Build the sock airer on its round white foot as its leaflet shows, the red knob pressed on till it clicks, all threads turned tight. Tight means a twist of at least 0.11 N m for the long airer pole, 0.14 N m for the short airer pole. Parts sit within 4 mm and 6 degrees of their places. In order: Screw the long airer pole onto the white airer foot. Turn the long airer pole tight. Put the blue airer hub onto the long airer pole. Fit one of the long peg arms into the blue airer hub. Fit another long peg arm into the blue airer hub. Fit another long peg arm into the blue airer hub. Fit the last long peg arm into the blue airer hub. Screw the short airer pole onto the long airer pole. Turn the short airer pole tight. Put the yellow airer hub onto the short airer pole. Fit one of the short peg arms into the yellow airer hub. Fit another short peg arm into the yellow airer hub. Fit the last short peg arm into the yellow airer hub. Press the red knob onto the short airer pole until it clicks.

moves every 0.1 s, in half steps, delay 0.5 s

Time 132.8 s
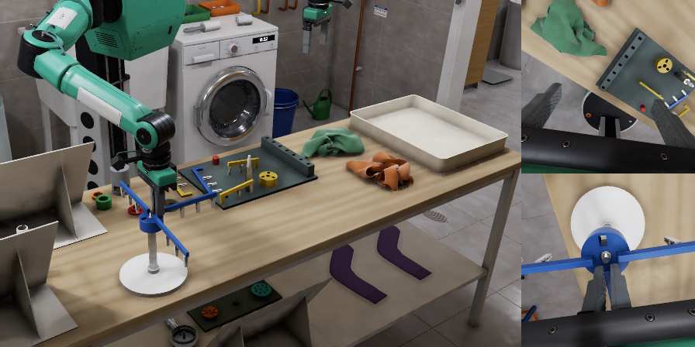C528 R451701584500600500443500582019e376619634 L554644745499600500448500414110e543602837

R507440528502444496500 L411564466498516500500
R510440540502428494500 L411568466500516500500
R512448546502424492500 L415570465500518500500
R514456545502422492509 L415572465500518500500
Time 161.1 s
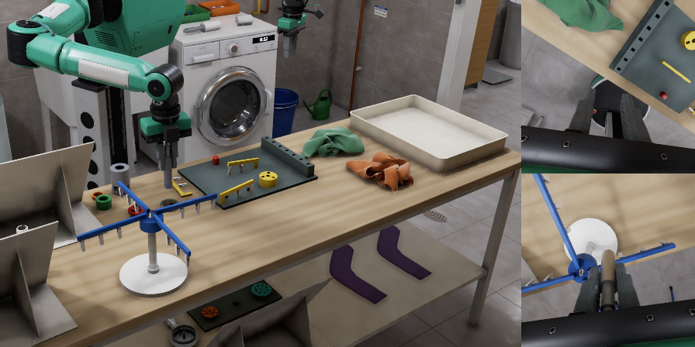C528 R451676590500600501590499544019e369613635 L538659768500600500449500414031e542613860

hold
hold
hold
hold
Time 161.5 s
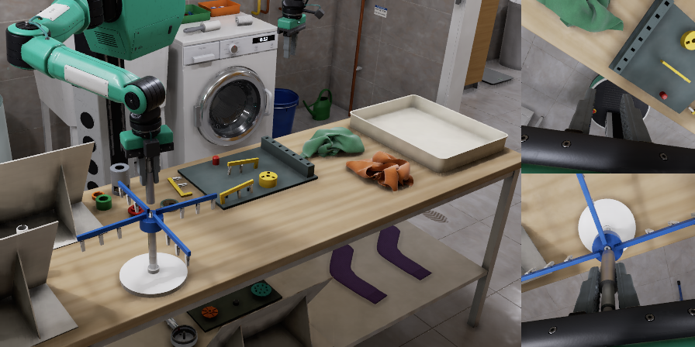C528 R446681582500600500590500543019e370614635 L538659768500600500448500414031e542613860

R500496506
R502496506
hold
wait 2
R498498504
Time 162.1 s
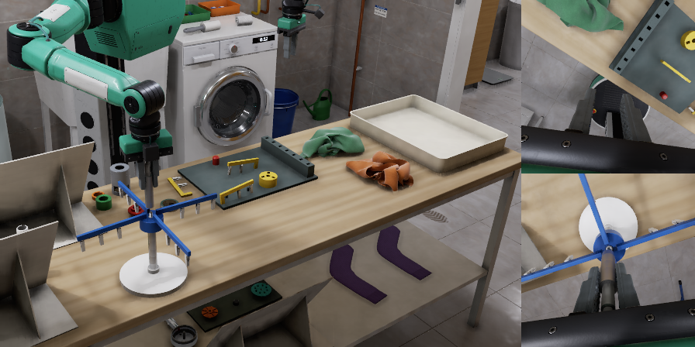C528 R446681582500600500590500543019e370614635 L538659768500600500448500414031e542613860

R498502504
R498506502
R500508502
R500508502
R498508504
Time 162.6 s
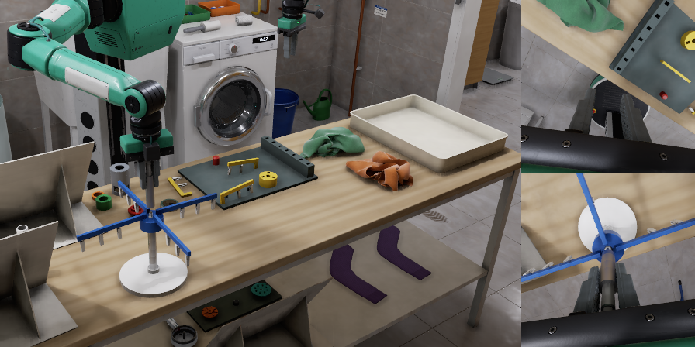C528 R447681582500600500590500543019e370614635 L538659768500600500449500414031e542613860

R498506504
R498506502
R500506502
R500506504
